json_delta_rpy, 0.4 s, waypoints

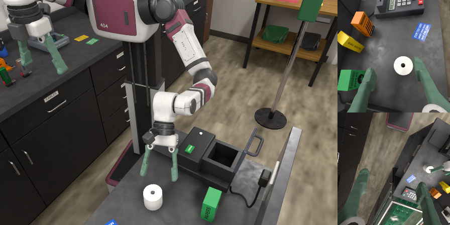R 527 33 426, 0 0 -100, 0 100 0, 100. L 546 357 135, 61 12 -78, 14 -99 -5, 80. Camera 957 540 770, -71 -26 -66, -35 94 0

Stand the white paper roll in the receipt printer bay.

{"right": {"position": {"x": -0.5, "y": 0.0, "z": 0.1}}, "left": {"position": {"x": 14.2, "y": -17.8, "z": -39.9}, "rotation": {"roll": -2.8, "pitch": -2.1, "yaw": 1.2}}}
